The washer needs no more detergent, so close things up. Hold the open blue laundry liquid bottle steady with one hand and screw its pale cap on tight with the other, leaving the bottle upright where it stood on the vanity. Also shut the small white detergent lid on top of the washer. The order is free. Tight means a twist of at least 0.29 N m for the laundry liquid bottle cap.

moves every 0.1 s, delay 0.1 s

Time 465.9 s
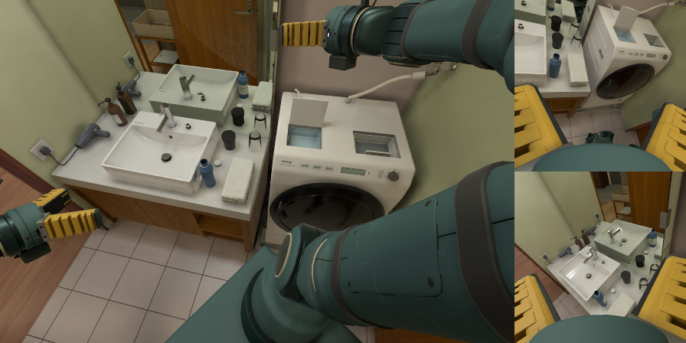C554 R526552370441531575581514558087e537507256 L420600303554545571584475452087e415517214

hold
R500502500 L500502500
R500506500e500506500 L500506500e500506500
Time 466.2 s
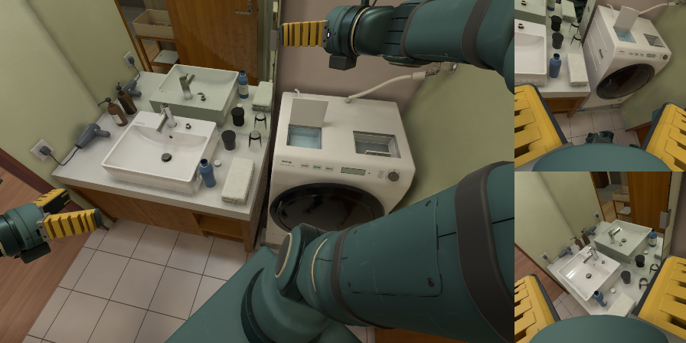C554 R526552370441531575581514558087e537507256 L420600303554545571584475452087e415517214

R500512500e500513500 L500512500e501513499
R499518500e500519500 L500518500e501519499
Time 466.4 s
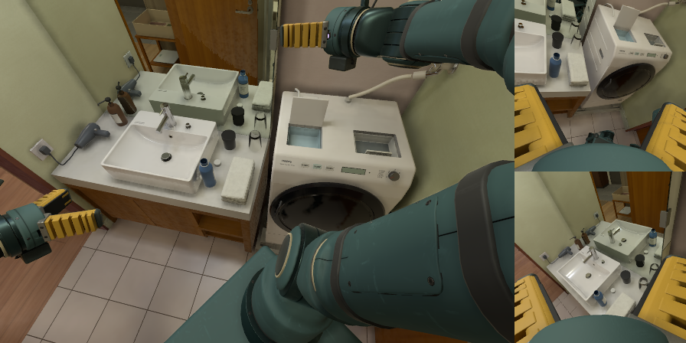C554 R526552370441531575581514558087e537506256 L419600303554545571584475452087e415516214

R500522500e500521500 L500522500e499521501
R500527500e502521502 L500527500e497523503
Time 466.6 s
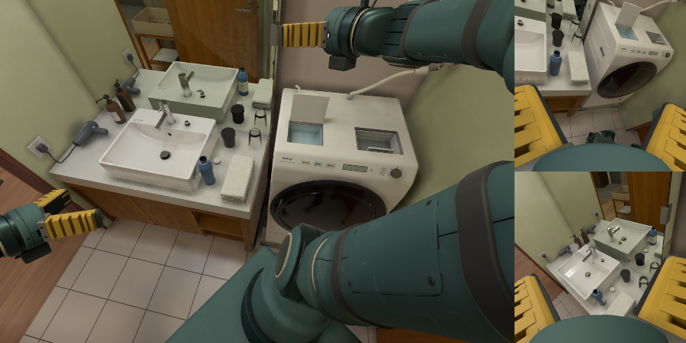C554 R526552370441531575581514558087e537506256 L420600303554545571584475452087e415516214

R500524500e501520501 L500524500e498522502
R500520500e500520500 L500520500e500520500
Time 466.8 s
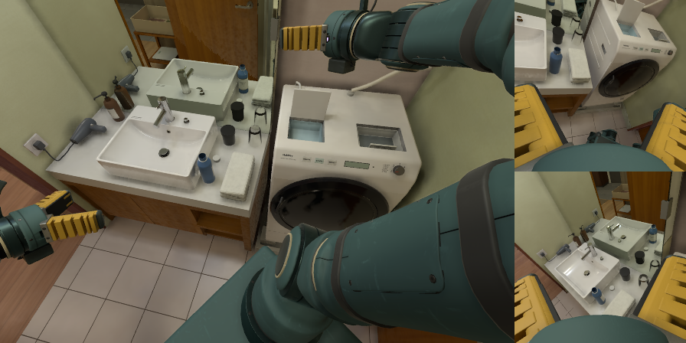C554 R526554370441531575581514558087e537506256 L420602303555545571584474452087e414517215

R500519500e500520500 L500519500e500520500
R500521500e500520500 L500521500e500521500
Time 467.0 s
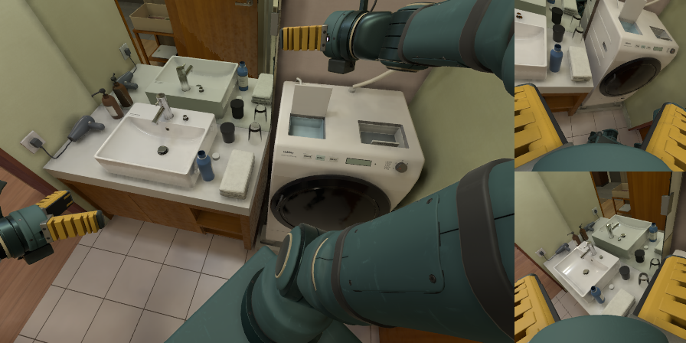C554 R526553370441530575581514558087e538507256 L420602303555545571584475452087e414518215

R500521500e500521500 L500521500e500521500
R500520500e500520500 L500520500e500520500
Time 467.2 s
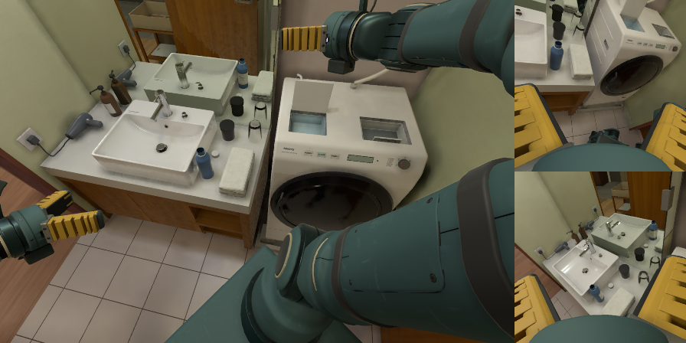C554 R526553370441531575581514558087e538506256 L420602303554545571584475452087e414517215

R500518500e500520500 L500518500e501519499
R500519500e500520500 L500518500e501519499
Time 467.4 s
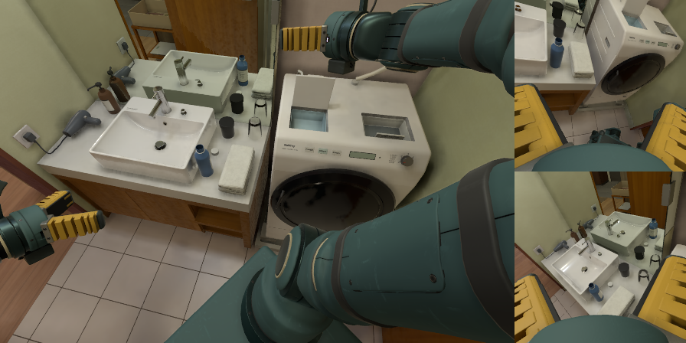C554 R526553370441531575581514558087e538506256 L420602303554545571584474452087e414517215

R500521500e500520500 L500521500e500520500
R500520500e500520500 L500520500e500520500
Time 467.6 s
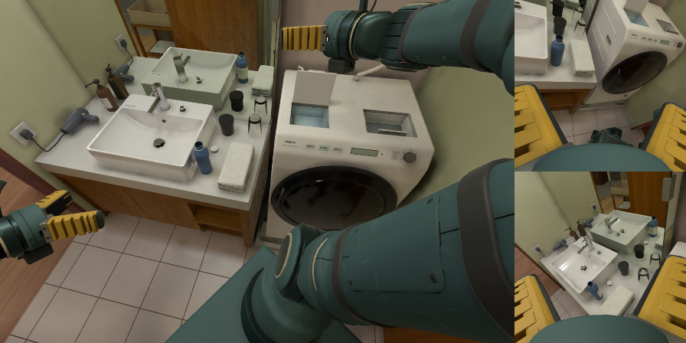C554 R526553370441531575581514558087e538507256 L420602303554545571584475452087e414518215

R500519500e499520500 L500519500e501520500
R500520500e500520500 L500520500e500520500
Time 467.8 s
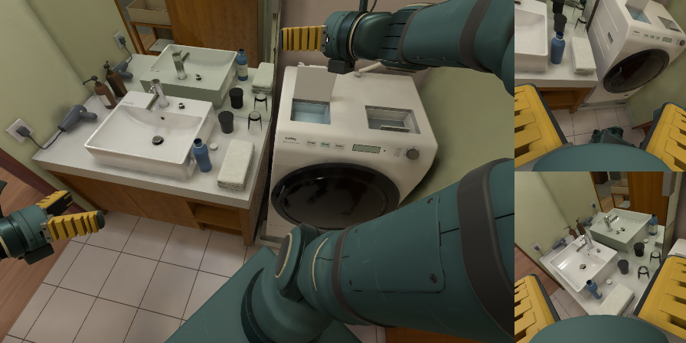C554 R526553370441531575581514558087e537507256 L420602303554545571584475452087e415518215

R500519500e500520500 L500520500e500520500
R500517500e499520499 L500517500e502519498
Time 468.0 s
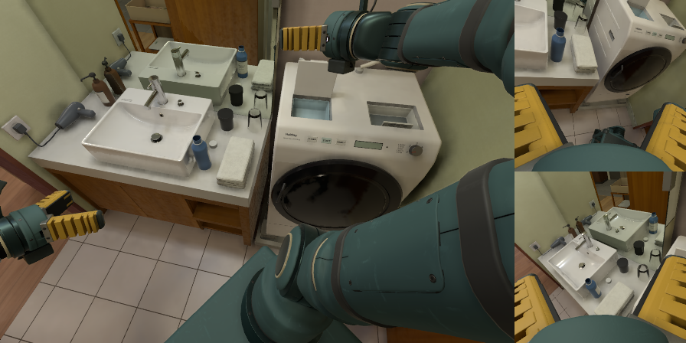C554 R526553370441531575581514558087e538507256 L420602303554545571584475452087e414518215

R500511500e498519498 L500511500e504516496
R500505500e499510498 L500505500e503509498
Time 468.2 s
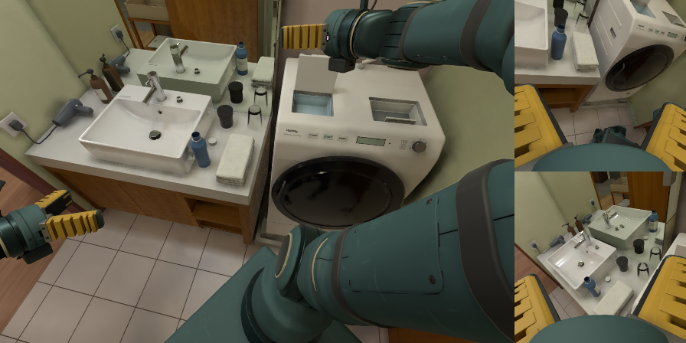C554 R526552370441531575581514558087e537507256 L420600303554545571584475452087e415517214

hold
hold
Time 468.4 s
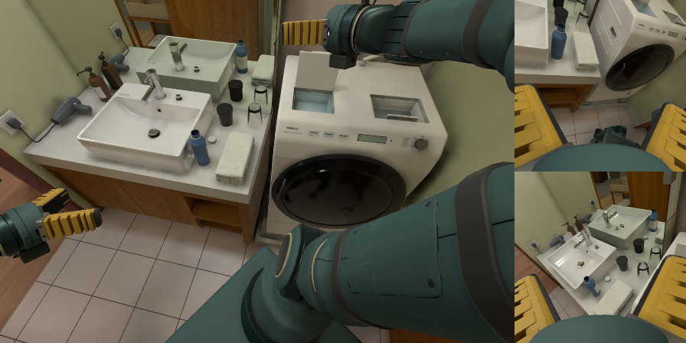C554 R526551370441531575581514558087e537507256 L420599303554545571584475452087e416517214

hold
hold
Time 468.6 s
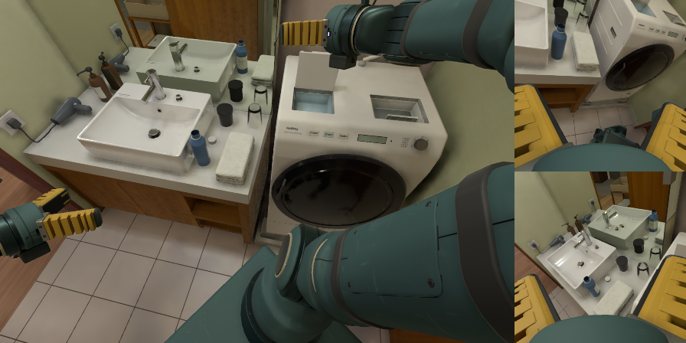C554 R526551370441531575581514558087e537507256 L420600303554545571584475452087e416517214

R501502503501499497460 L501502503499500501484
R502504506502498493460 L502504506497499502500
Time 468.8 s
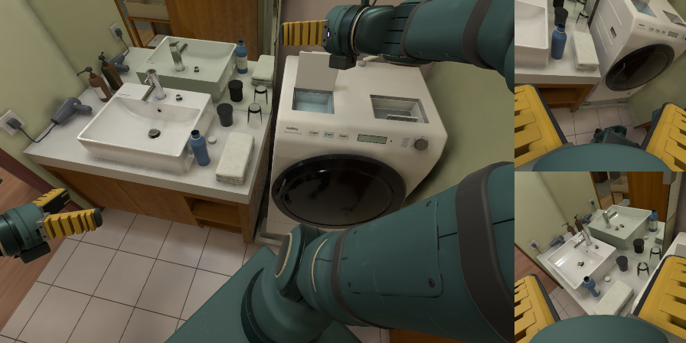C554 R526551370441531575581513558087e537507256 L420600303554545571584475452087e416517214

R505507512504497488460 L503507511495499503500
R507509518506496482460 L505509515494499504500
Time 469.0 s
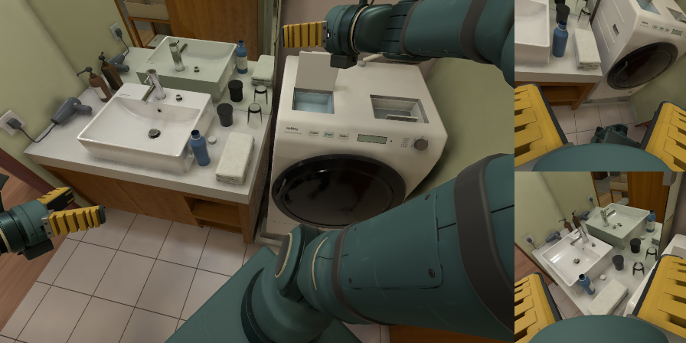C554 R527553372442533574580506560075e537507257 L420601305553548570585475453077e416517215

R508512522507495478460 L507510520493498506500
R509513524508493476460 L507512523491497507500
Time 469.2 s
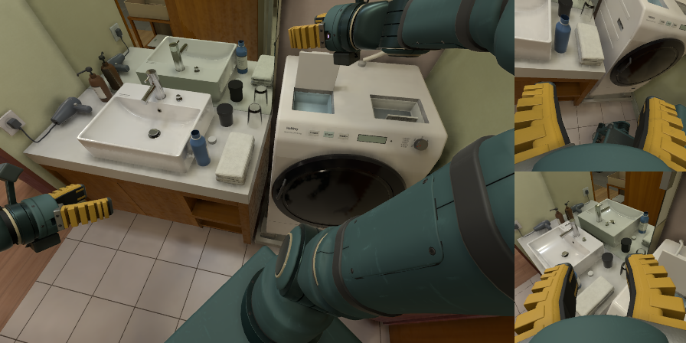C554 R529555377446539574577487563043e539506264 L422604310550555567586476456072e415518220

R509513525508492475460 L508513523491497507500
R509513525507491475480 L508513523493497506500
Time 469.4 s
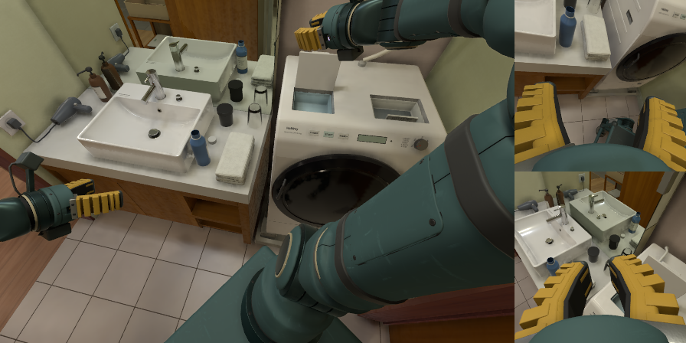C554 R531558383449545573568470566000e541506269 L423606315545562564589478459072e416518224

R509513524506491475500 L508513524494496506500
R510513524506491475500 L508513524495495507500
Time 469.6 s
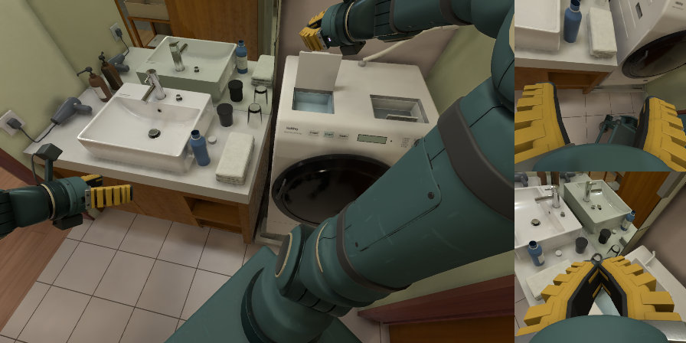C554 R533560387452549572559458568000e542506272 L425609319542565563590479462072e416518227

R510512524506490475500 L509513523495495507500
R510512525506489475500 L508514523496495507500
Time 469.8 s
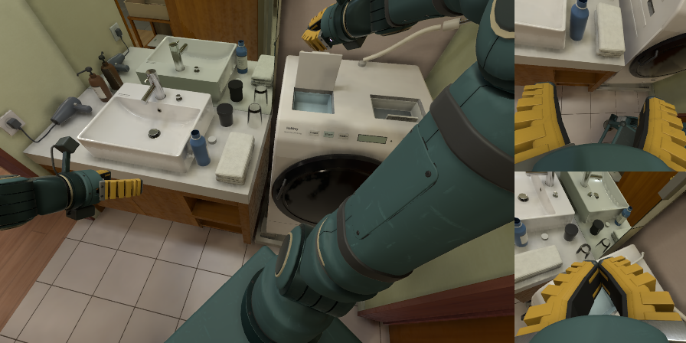C554 R535563392456555571545445570000e543506278 L427612324536570562592482466072e417519232

R509513525505488476500 L508514523497495507500
R509513524504488476500 L509514522498494506500
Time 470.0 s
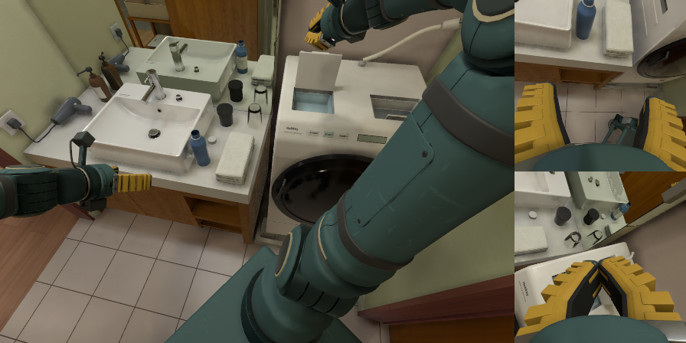C554 R537566398461560570527435571000e544507283 L428615329530573561594486469072e418520237

R509513524503487476500 L509514522499494506500
R509512524503487477500 L509514522500494506500
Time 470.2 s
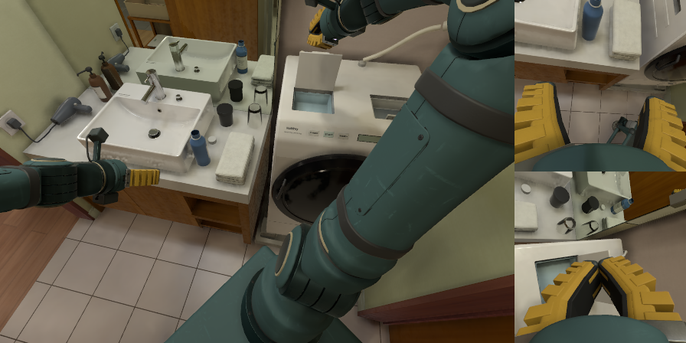C554 R539569404467566567503429571000e546509292 L431619335523576561596491475072e420522246

R509513524503487477500 L509514523500493506500
R509513524502486477500 L509513522500492505500
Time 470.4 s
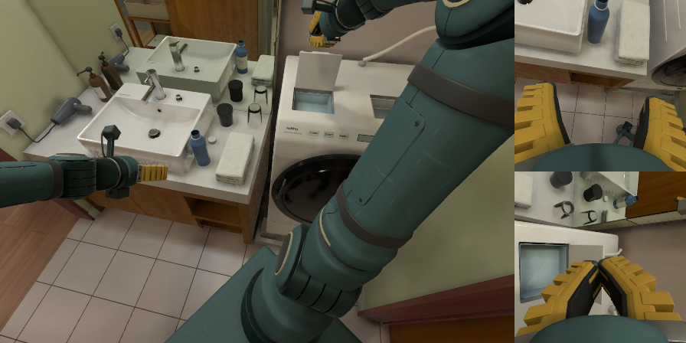C554 R541572408471569566488429569000e547510295 L433621339518577562598495479072e420523248

R509512524501485477500 L509513522501492505500
R510513524501485477500 L509513522502492504500
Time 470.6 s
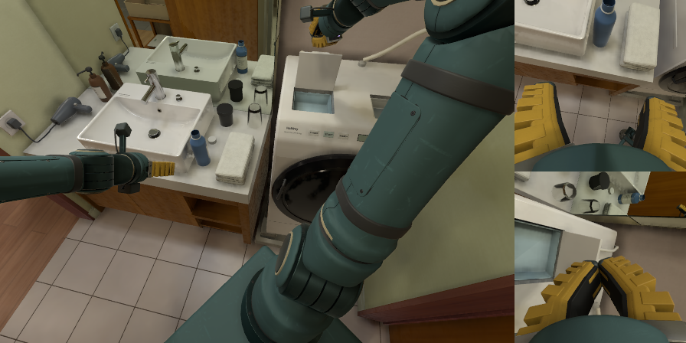C554 R543574414476573564468432566000e548512301 L435624344511577563599498484072e421526253

R509513524500485477500 L509513521502492504500
R509512524499484478500 L509513520503492504500
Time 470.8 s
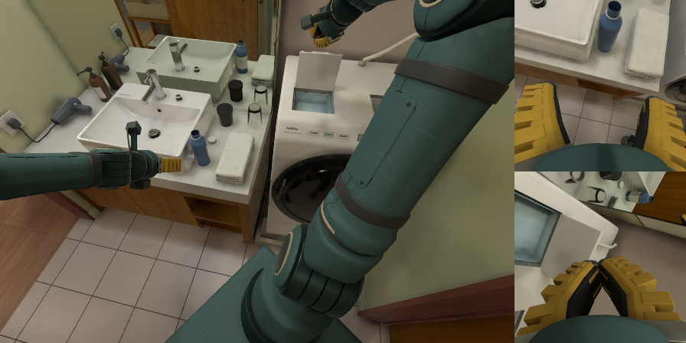C554 R545577419482576562449439561000e550515306 L437627349505576564600501491072e418530257

R509512524499484478500 L510513521504491503500
R509512523498484478500 L509513521504490503500
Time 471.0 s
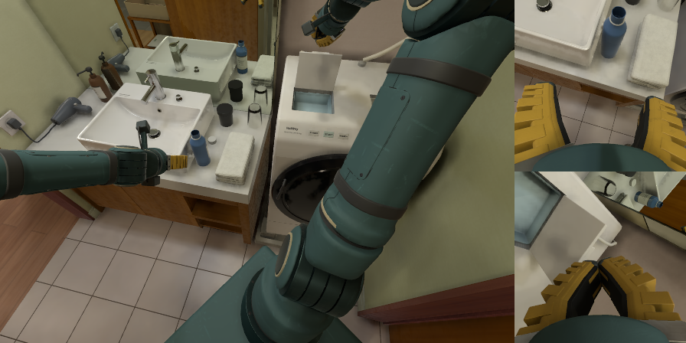C554 R547580424487580559432450554000e551518313 L439630353498575566600505497072e417535262

R508511522497484479500 L510512520505491503500
R509511522497483480500 L511512519506491503500
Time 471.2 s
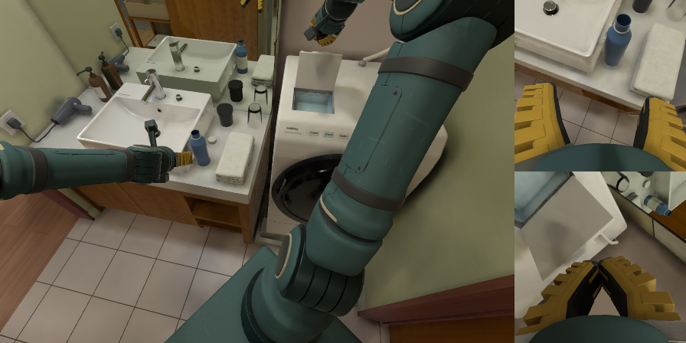C554 R550583431495583555416466543000e552523321 L441633359491572569600507506072e417541270

R508512523496483480500e502519526 L510514519506490503500
R508513522496484481500e502520525 L510514519506489502500
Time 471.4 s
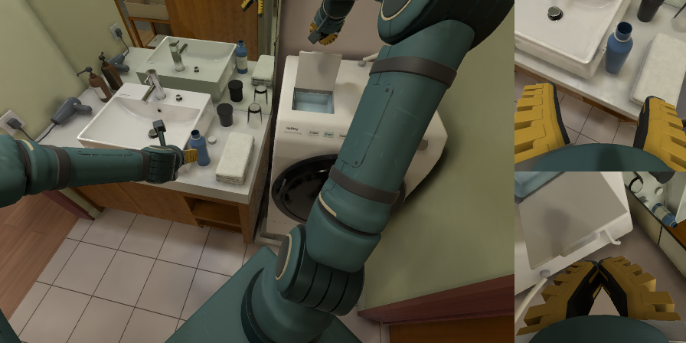C554 R551586436500585552407481532000e552527327 L444636363484569571599509514072e419546275

R508517519497486484500 L510513519507489502500
R505521514497490488500 L511513519508489503500
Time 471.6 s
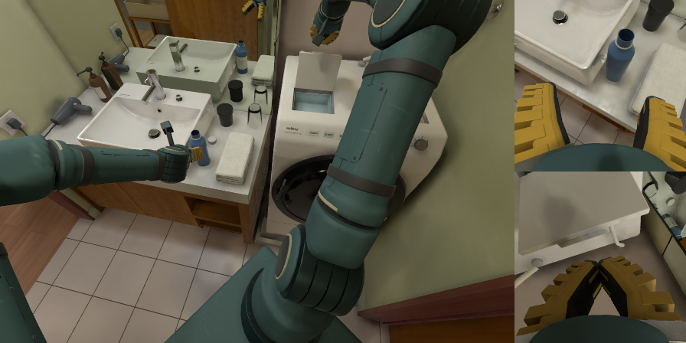C554 R553588439504586551403491524000e552529330 L445639366478566572597509521072e420549278

R503523506498495493500 L510513519508489503500
R501521497500498498500 L510513519508489502500
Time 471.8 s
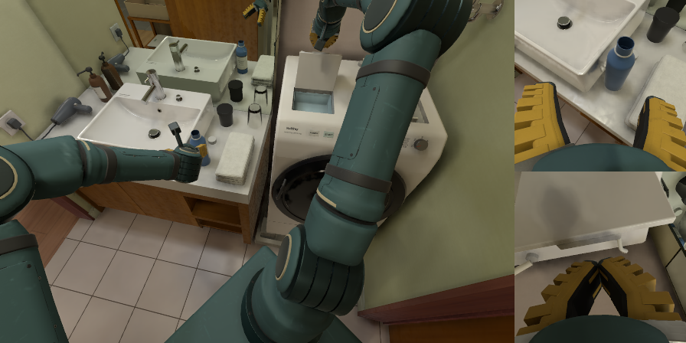C554 R554593442508587549402499517000e552533334 L448642371471561574595510529072e423554283

R499512484500499500500 L511513518508488502500
R496504474 L511513517508488502500
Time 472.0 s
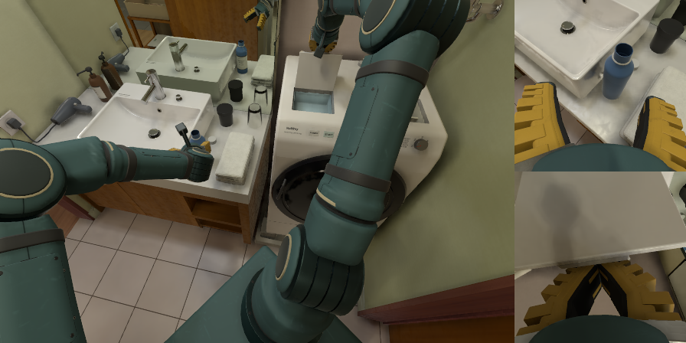C554 R554597440508587549401500516000e552534335 L450644375464556574592509538072e427559288

R495500467499500500500 L511512517509488503500
R494501464498500500500 L510512517509489503500
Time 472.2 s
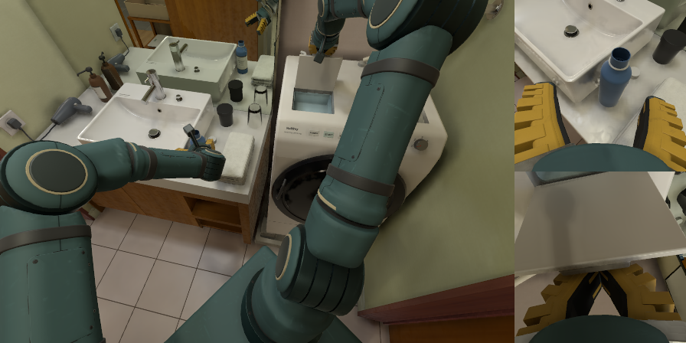C554 R553597434508587549401500516000e552530331 L452647379456551574588508547072e432565292

R494502463497500501500 L511513517509488502500
R494504464497500501500 L510512516509488502500
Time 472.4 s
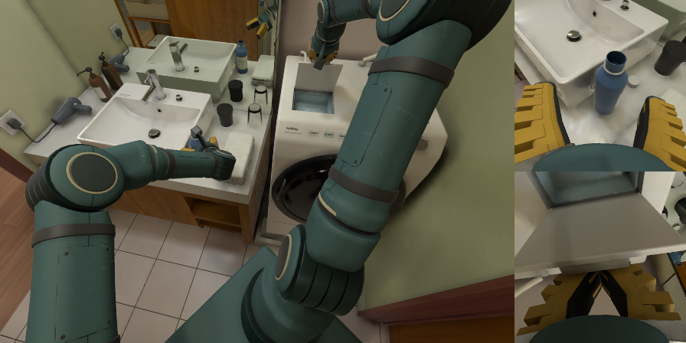C554 R551598426508587548401500516000e551525325 L454650382449545573583506555072e438571296

R494509465497501501500 L510511514508490502500
R495514467497501501500 L508509511506492502500
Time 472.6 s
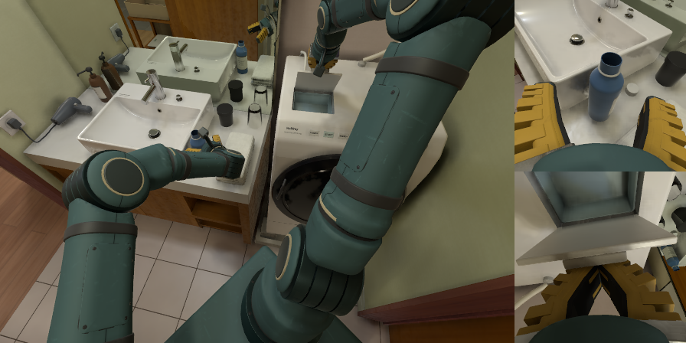C554 R550599418508588546401500516000e551521320 L457653386441539571578503563072e444578299

R495518471497500500500 L505506507505494501500
R496522474497499500500 L503504504503496500500
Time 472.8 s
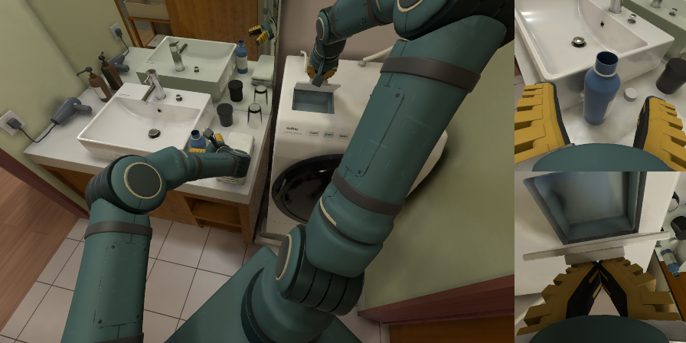C554 R549602411507589545401500517000e551519315 L458654388437536569574501567072e449583301

R496524480497500501500 L501502503
R497524486497500501500
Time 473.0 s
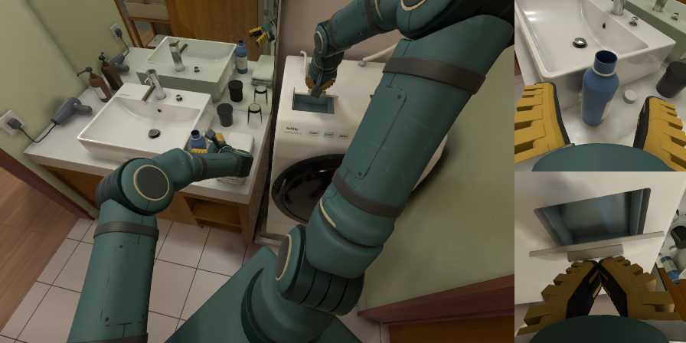C554 R548607405507590543401500516000e550518314 L459655389435535568572500569072e451586302

R498521491
R500516494499500500500
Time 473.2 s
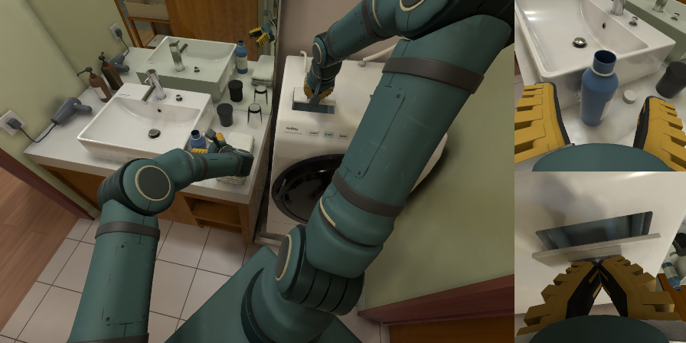C554 R548612403506591541401500516000e550518314 L459655389435535568572500569072e452586302

R500510497
R500506498
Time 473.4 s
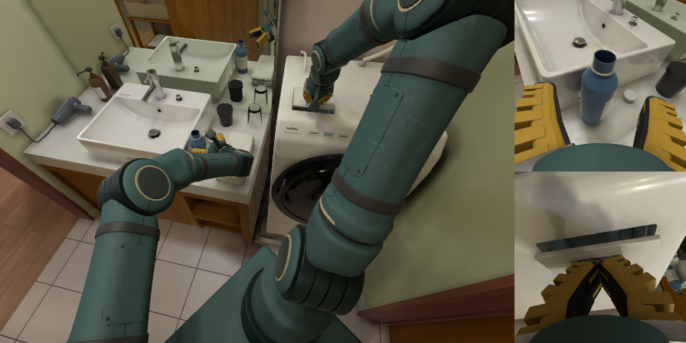C554 R548615402507591541401500516000e551519315 L459655389435535568572500569072e451586302

hold
R500500500
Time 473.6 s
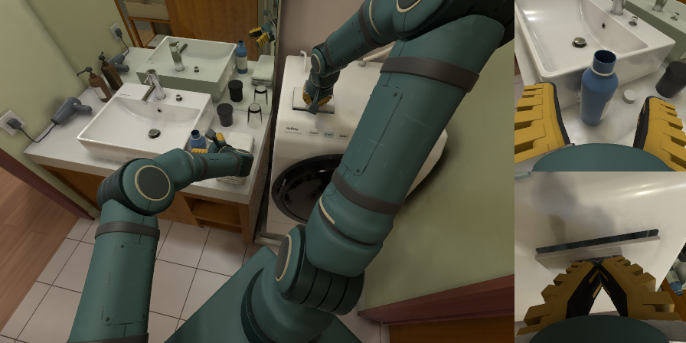C554 R548616401506591541401500516000e551519316 L459655389435535568573500569072e451586302

hold
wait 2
R500502500
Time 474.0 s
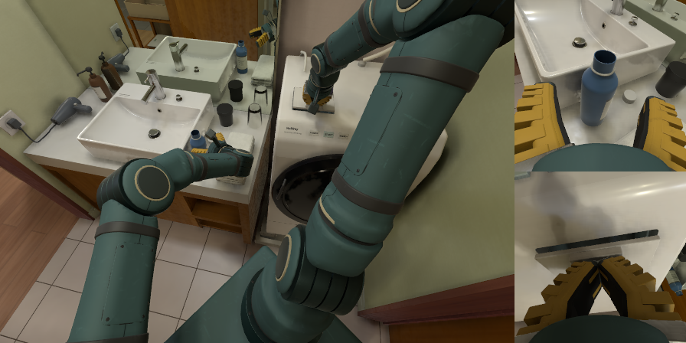C554 R547616402506591540401500516000e551519316 L459655389435535568573500569072e451586302

R500505500
R500506500
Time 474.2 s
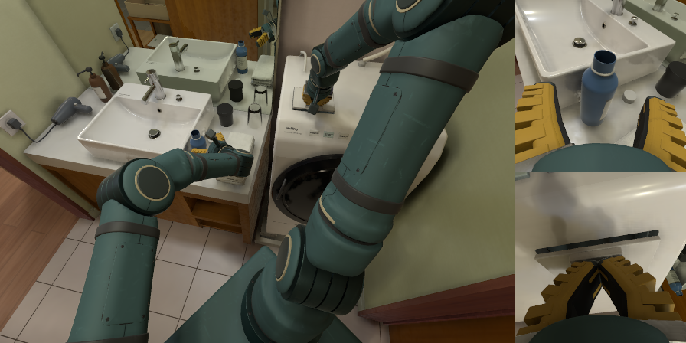C554 R547617402506591540401500516000e551519317 L459655389435535568573500569072e451586302

R500506500
R500506500
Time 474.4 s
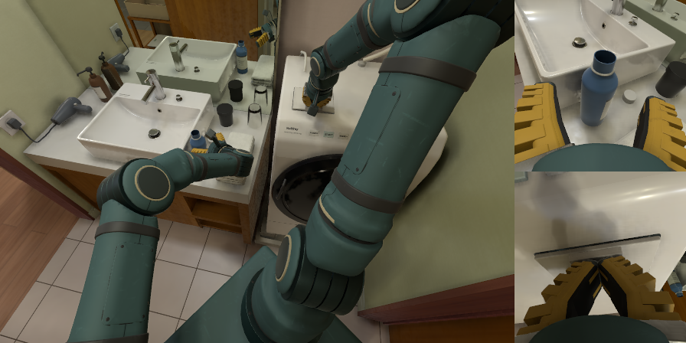C554 R547618402507591541401500516000e551520317 L459655389435535568573500569072e451586302

R500507500
R500509500499500500500
